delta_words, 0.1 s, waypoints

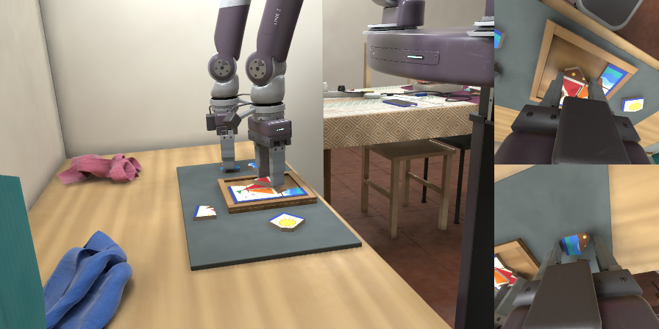R -63 311 1064, -1 100 0, -9 0 100, 63. L 32 302 899, 0 100 0, 43 0 -90, 49. Base. Camera 345, -2 29 96, 100 5 0

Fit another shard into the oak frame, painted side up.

R down 7 ccw 1 L left 2 down 4 near 1 tipaway 0 close 2 B500500500
